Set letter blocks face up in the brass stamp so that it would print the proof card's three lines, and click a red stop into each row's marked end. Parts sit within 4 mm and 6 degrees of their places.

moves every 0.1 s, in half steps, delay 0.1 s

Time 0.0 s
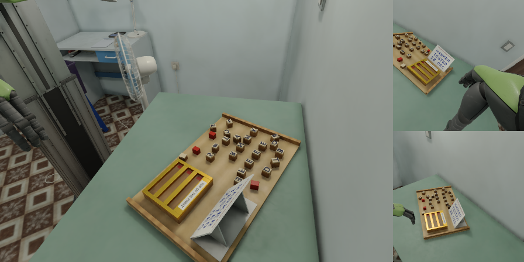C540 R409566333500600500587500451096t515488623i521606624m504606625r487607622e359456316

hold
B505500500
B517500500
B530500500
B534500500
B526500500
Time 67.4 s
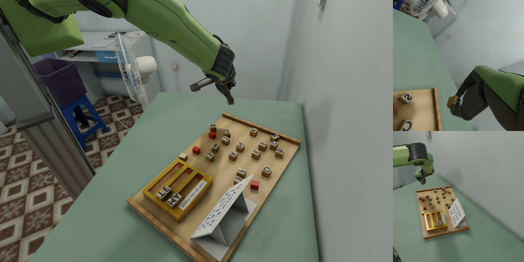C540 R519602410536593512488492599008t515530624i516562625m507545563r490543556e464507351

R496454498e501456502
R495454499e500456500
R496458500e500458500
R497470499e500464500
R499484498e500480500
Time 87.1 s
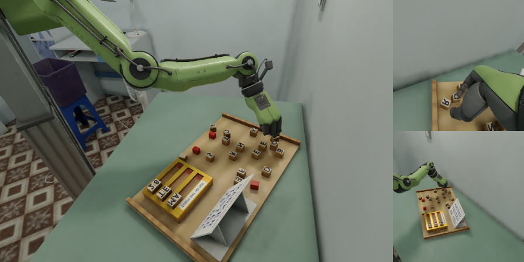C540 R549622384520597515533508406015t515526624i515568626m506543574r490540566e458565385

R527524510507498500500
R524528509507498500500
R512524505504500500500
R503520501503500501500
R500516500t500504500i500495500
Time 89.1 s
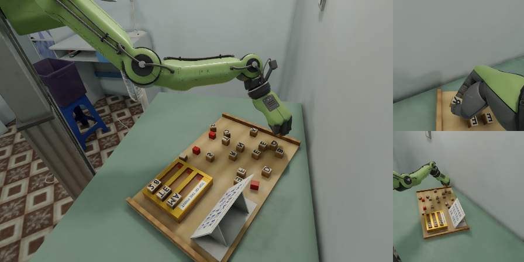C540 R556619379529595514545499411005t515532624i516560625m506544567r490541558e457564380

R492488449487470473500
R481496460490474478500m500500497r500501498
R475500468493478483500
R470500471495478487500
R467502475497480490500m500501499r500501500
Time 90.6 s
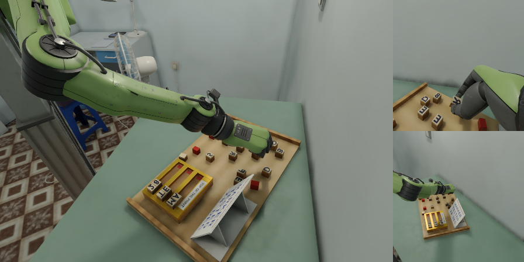C540 R533616358532589533588484455005t515532624i516560625m506545563r490543556e437536337

R461498488504476519500
R449502488504470528500
R437506490502464536500
R427518494499468538500
R424528496497476534500
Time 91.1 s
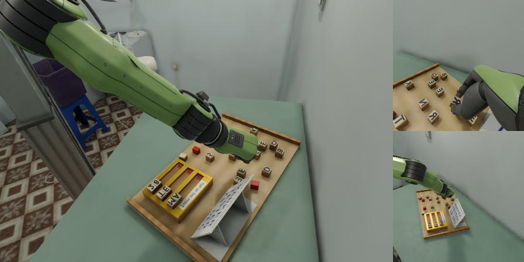C540 R516618356498592539598510481005t515532624i516560625m506545563r490543556e446517336

R435528496495484524500
R452524497494492513500
R471524503487500498500
R487524505479506487500
R491522505483506482500
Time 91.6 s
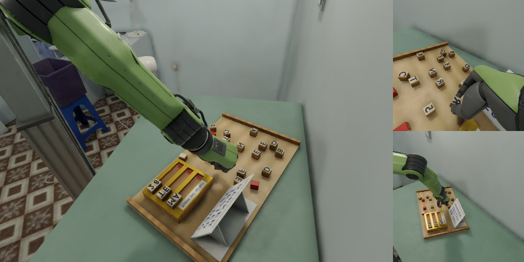C540 R505626355490595529598515484005t515532624i516560625m506545563r490543556e445516336

R494522501493504481500
R496520500499504487500
R496516500501502490500t501512496i502488496
R498512501t501504499i501496499
R499508503501502497500t500499500i500501500
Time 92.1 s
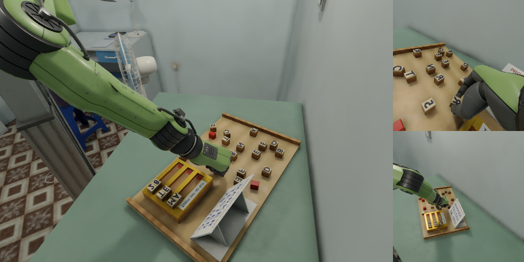C540 R504630355502596527598503482006t515532624i516560625m506545563r490543556e434528333

Rt500498500i500502500
Rt500497500i500503500
Rt500496500i500504500
Rt500495500i499505500m500500502r500498504
Rt500497500m500499507r500497506
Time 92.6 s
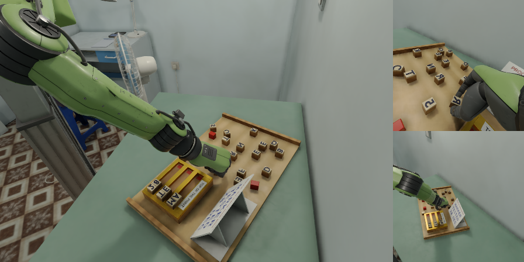C540 R504631355502596527598503481013t515527624i516565626m506545563r490543557e433528333

Rm500499505r500497507
R500498500i500501500r500499506
R500490500m500499504e498492501
R500476500e497478499
R498460501r500500501e503460501
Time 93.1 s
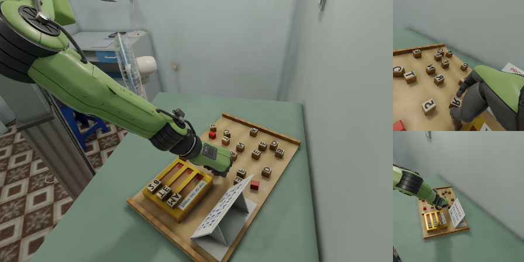C540 R504628355502596527598503481015t515526624i515568626m507543571r490540565e434526333

R498448501m500500502r500500501e509444499
R498444501m500501502e512442500
R497450499e507448500
R497454499e500456500
R497458499e493464500
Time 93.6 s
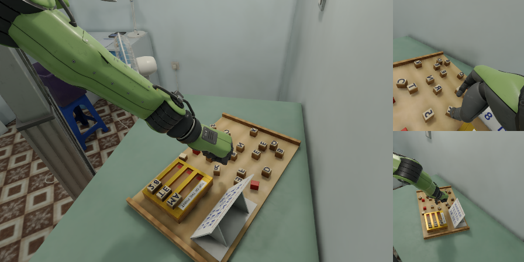C540 R504615355501596527598504481015t515526624i515568626m507543573r490540566e435512333

R497468499e486478499
Re488492500
hold
hold
hold
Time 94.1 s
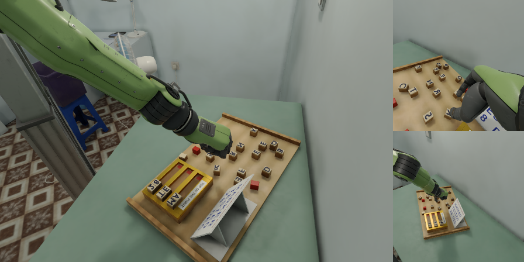C540 R504611355502596527598503481015t515526624i515568626m507543574r490540566e433509333

hold
R500502500501508497500t500498501i500502500
R502506499502518496500
R505512497504528495500t500498500
R508518498507538492500
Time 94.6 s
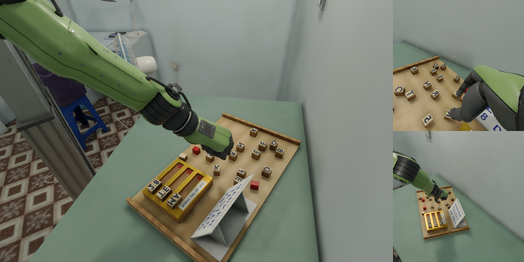C540 R505613355508596528595501469018t515524625i515570626m507543574r490540566e431513333

R511524498507550492500
R513526499507558492500
R515526503505560493500
R516524507504560495500
R512516509501560497500
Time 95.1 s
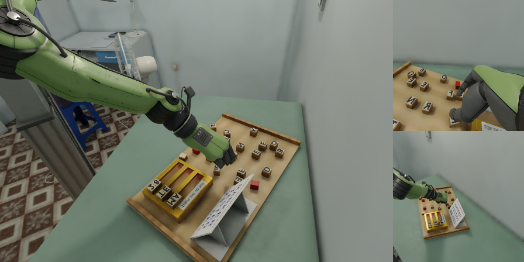C540 R509619355529593524567498425018t515523624i515570626m507543574r490540566e423532340

R506508510497560502500
R500502512494560506500
R494500510493560508500
R486498508492560514500
R476498507489558518500
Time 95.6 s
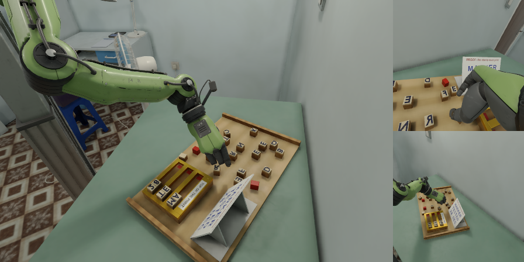C540 R508621357531595501516496401018t515523624i515570626m507543574r490540566e426547355

R470500504492552518500
R467504503492546518500
R470506504493536516500
R477506504495528512500
R487504501497516506500
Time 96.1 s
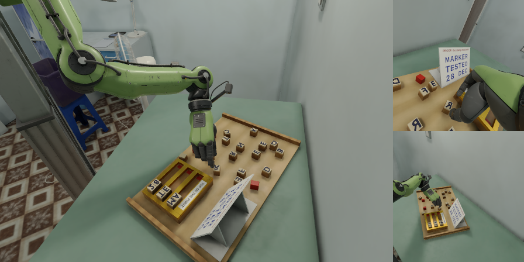C540 R500622357514598486478489403018t515523624i515570626m507543574r490540566e433553367

hold
hold
hold
R510512494503498501500
R522524490504496500500
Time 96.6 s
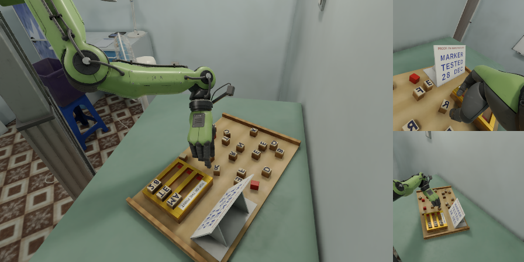C540 R500623357512598486476489403018t515523624i515570626m507543574r490540566e434553368

R519526493504496500500
R511524496504498500500
R503520498504500500500
R500516500t500504500i500495500
R498512501503500501500t500505500i500494500
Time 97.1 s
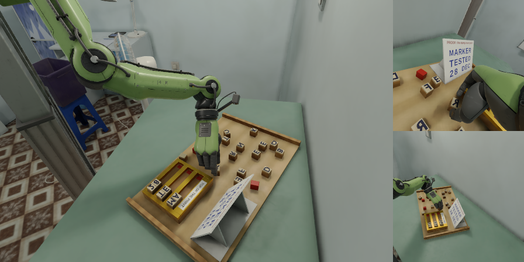C540 R503629356512599490478493403018t515524624i515569626m507543574r490540566e436554372

R500508500i500494500
Rt500504500i500494500
Rt500504500
Rt500504500i500498500
Rt500503499i501494498
Rt501509497i502488496m500500498r500501498
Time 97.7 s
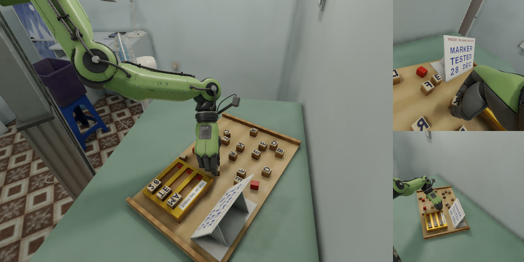C540 R503630356512599491478494403009t515529625i515563626m507543574r490540566e437554372

Rt501515495i503482494m500500497r500500497
R500498500t502517494m500500497
R500484500497500499500t502517495m500500497r500500497
R499466498495498499500m500500497r500500497
R504452486491490496500i503483494m500500497
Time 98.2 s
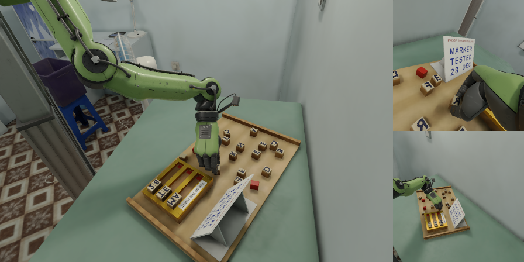C540 R503628355513599489478492403008t515530624i516561625m507544570r490540562e436554370

R511446471489478493500m500500497r500500497
R513452446490462490500
R509464432489452488500m500500497r500501497
R497476439492452491500
R483484454494456494500i502484494m500500497r500501498
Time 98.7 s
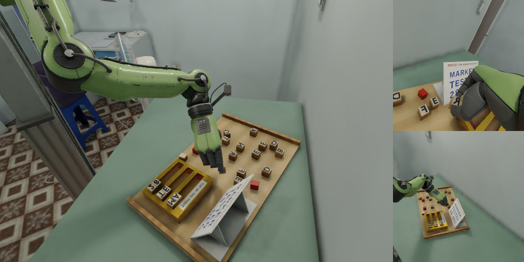C540 R506616343525596486507483402008t515529624i516561625m507544566r490541558e428542350

R475486468496460498500
R473486477497464502500
R471486482499466505500m500501499r500501499
R470488485500468507500
R470492487501470509500
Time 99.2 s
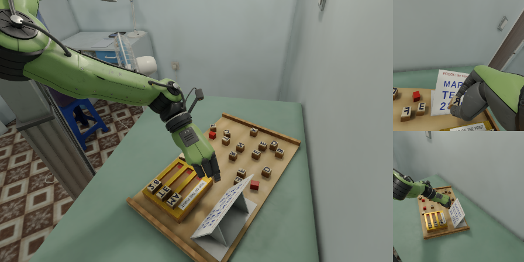C540 R499612336528596493542481411008t515529624i515561625m507544563r490542556e424523335

R469494490503472512500
R465500495504472514500
R461508497506474518500
R452522497510472522500
R445530497512470525500
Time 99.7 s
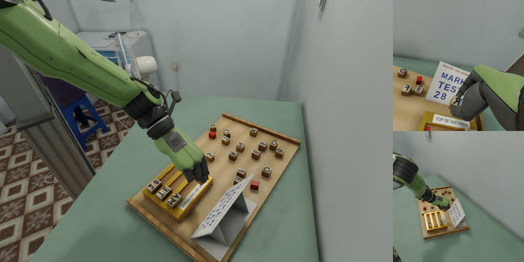C540 R490613334515599502566492425008t515529624i515561625m507545563r490543556e430506331

R453526495512476521500
R468516497508484514500
R486506499
R496500500501498502500
hold
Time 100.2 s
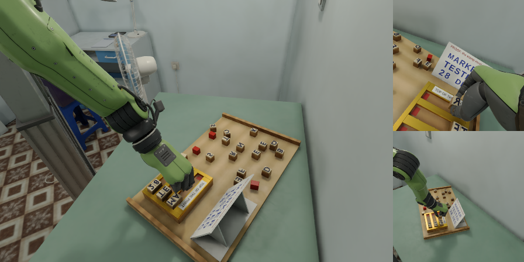C540 R481618334501599511577506437008t515529624i515561625m507545563r490543556e430504330

hold
R499510498503500498500
R498518497507500496500
R498520497
R499518498502500496500
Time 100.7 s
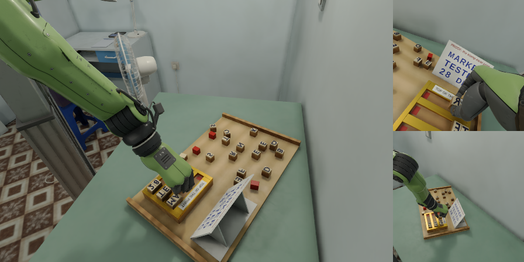C540 R480620333501599514577508437008t515529624i515561625m507545563r490543556e425508330

R501514502
R501510502
R502506499
R503502498
R504500495501500497500
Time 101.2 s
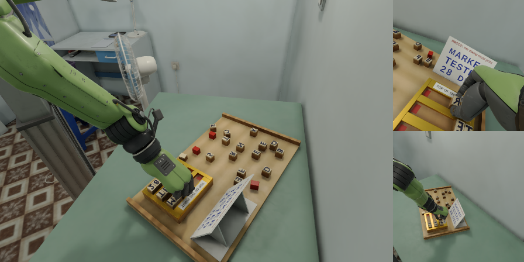C540 R481623333503599515577507437008t515529624i515561625m507545563r490543556e421513330

R504502495
R500504496
R497506495
R495506496498500501500
R495504496
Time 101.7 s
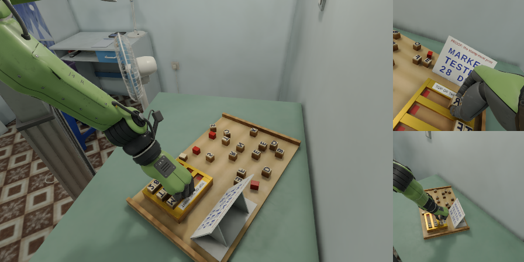C540 R480624332503599515577507437009t516529624i516560625m507545563r490543556e420514331

hold
hold
hold
R500502500t500509498i501492498
R500504500t501500500i500499500
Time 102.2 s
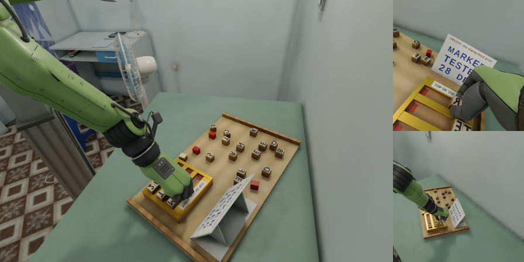C540 R480625332503599514577507437009t516529624i516560625m507545563r490543556e420514331

Rt500498500i500501500
Rt500497500i500503500
Rt500497500i500504500
hold
Ri500503500m500500501
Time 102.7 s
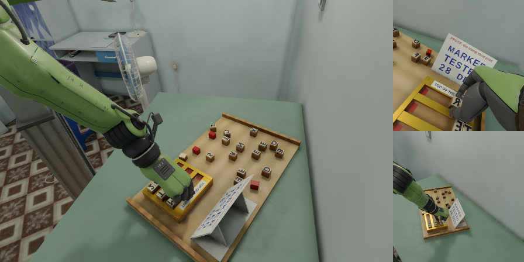C540 R480625332503599514577507437015t516525624i515565625m507545563r490543556e419515331

Rt500501500i500503500m500499505r500498505
Rm499500506r500497506
Rm499500506r500498507
Rt499501500m500500506r500500505
Rm500499504
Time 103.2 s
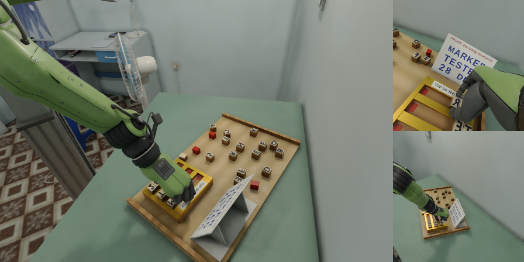C540 R480625332503599514577507437016t516525624i516568626m506544570r490540563e419515331

Rm500500502
Rm500500501
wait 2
R500494500
R501486502501500502500t500499500i499502500
R503478505499498503500m500500501r500500501
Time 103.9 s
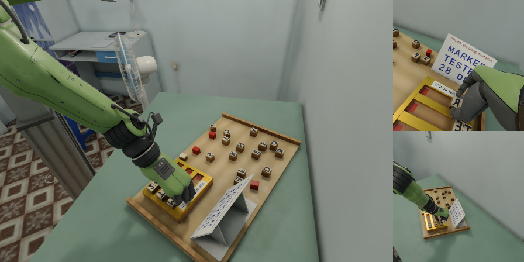C540 R480624332503599515577507437015t515525624i515568626m507544573r490541565e421513330

R509472511493494504500
R522466534483482503500t500499500
R536462562476470502500
R538472586477464500500
R536486599482464497500
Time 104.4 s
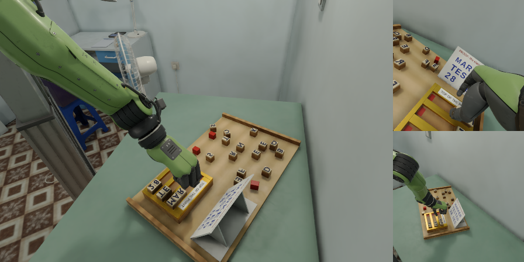C540 R486616341500600501587501450018t515524624i515570626m507544574r490541566e429507331

R531498602487466498500m500500501
R528504601490468499500
R529508603491470501500
R533512606491472501500
R535514609490472503500
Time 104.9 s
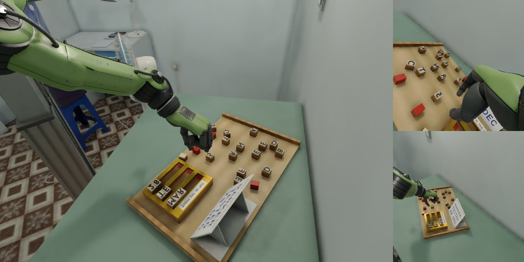C540 R493616369502599490597495478018t515524624i515570626m507543574r490541566e419533340

R536514611491470505500
R534516603491472505500
R532516595492474507500
R526514577494478506500
R521512560496484505500
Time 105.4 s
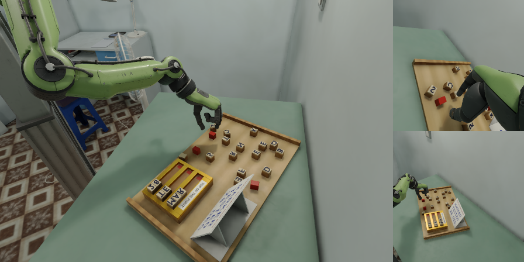C540 R502620396501598483600500503018t515524624i515570626m507543574r490541566e419555363

R510508533498490504500
R503504512
hold
hold
R499512505503502501500
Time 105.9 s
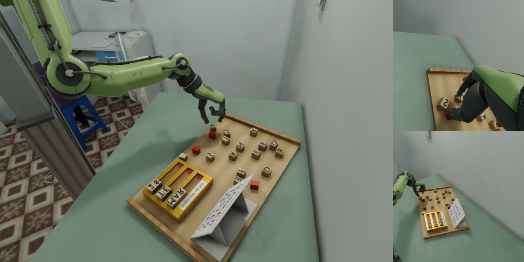C540 R504622402500598481600502509018t515524624i515570626m507543574r490541566e420558368

R498524513504502502500
R499528510502502503500
R499524505502502503500
R499522503
R500516500t500505500i500495500
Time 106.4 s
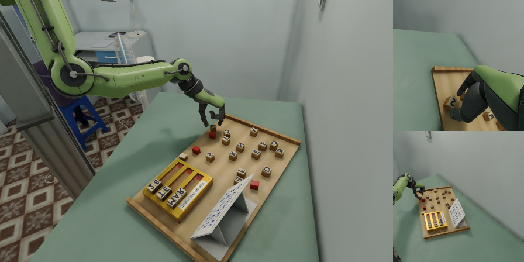C540 R503628404497599483600504507018t515524624i515570626m507543574r490541566e420560373

R500510500i500494500
R500508500500500500500t500505500i500494500
Rt500505500i501494500
Rt500504500
Rt501505498i501493498m500500499
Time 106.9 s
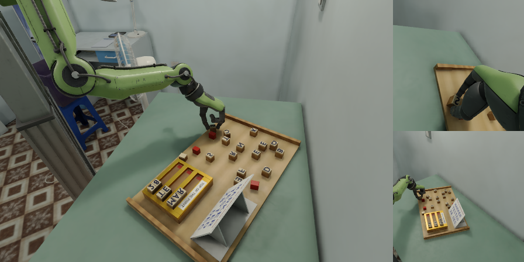C540 R504630404497599484600505507010t515529625i515564626m507544574r490541566e420561373

Rt501511497i502488496m500500497r500500497
Rt502516495i503483494
Rt502517495m500500497r500500497
R500496500t502518494i503484494m500500497r500500497
R500482500499500498500i502483494m500500497
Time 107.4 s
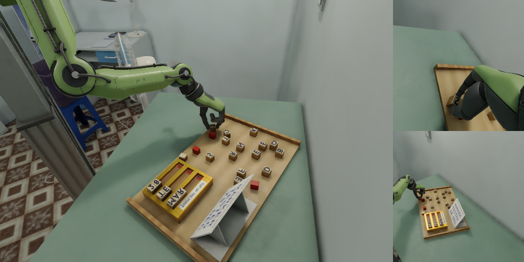C540 R504630404497599484600505507008t515530624i516562625m507544571r490541562e420561373

R498464497498500497500t502517495m500500497r500500497
R489450481498506497500
R480444461498514497500m500500497r500501497
R469448430499524494500
R458458407499530494500
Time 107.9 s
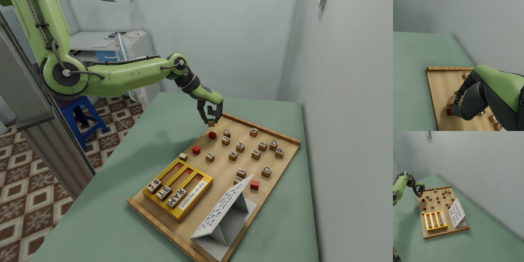C540 R501619398499598482600501500007t515530624i515562625m507544567r490541558e418553360

R452470396500534496500m500500497r500501498
R451480395501536495500
R448486394501538495500
R449488396500536496500m500501499r500501499
R448490398500536496500
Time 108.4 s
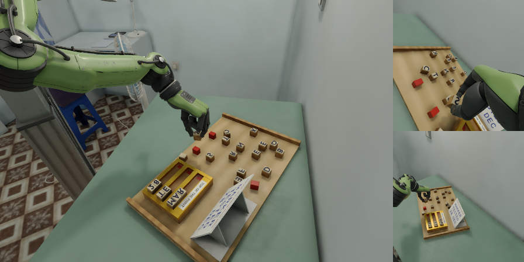C540 R488612369499599484595496468007t515530624i515562625m507544564r490542556e420527336

R447492401499536494500
R450494409497534495500
R454494420497530495500
R463496436497524495500
R473496453498516497500
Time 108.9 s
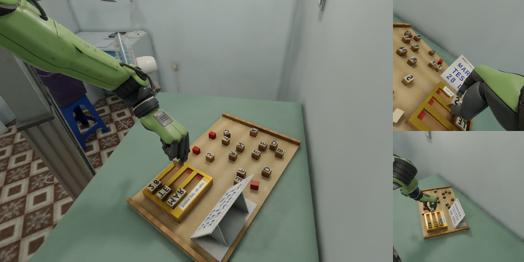C540 R476610345499599483581491442008t515530624i515562625m507545563r490543555e428506330

R483498475499510498500
hold
hold
hold
R500504500
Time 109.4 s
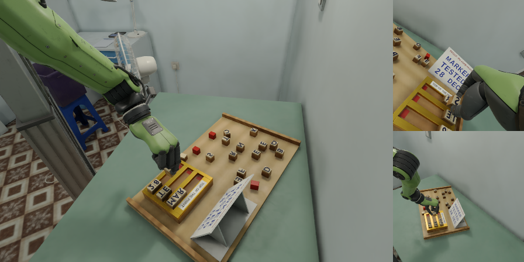C540 R473609340499598482577489437008t515530624i515562625m507545563r490543555e429504330

R500518500e497518499
R500532500e503532501
R498538501e504536500
R498532501e503532501
R500518500e503518501
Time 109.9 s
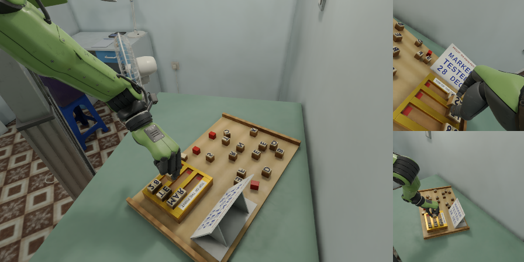C540 R473616340499598482577489437008t515530624i515562625m507545563r490543555e429512330

Re502506499
hold
hold
hold
R500510500501500502500
